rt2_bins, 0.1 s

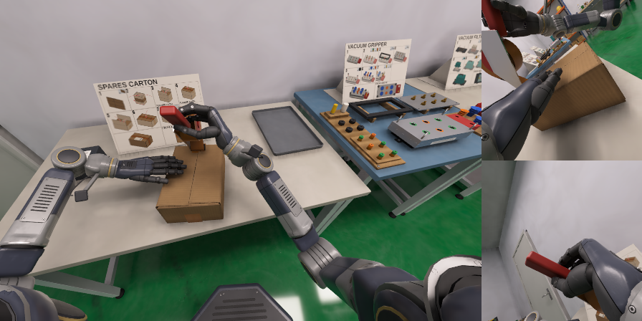R 481 130 1077, -10 98 18, 79 -3 62, 16, tips 17 30 124, 20 61 125, 5 61 125, -12 62 121, -28 61 109. L 468 252 831, 9 -36 -93, -17 91 -37, 29, tips 55 -104 75, 27 -144 97, 5 -153 103, -18 -144 98, -40 -123 85. Base. Head -3 47. Camera 112 -3 1319, 68 -4 -73, -5 -100 0

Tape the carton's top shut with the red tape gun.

0 128 128 128 128 128 128 252 128 128 128 128 128 128 128 128 128 128 128 128 128 128 128 127 132 123 129 128 128 176 128 128 128 128 128 128 128 128 128 128 128 128 128 128 128 128 128 128 128 128
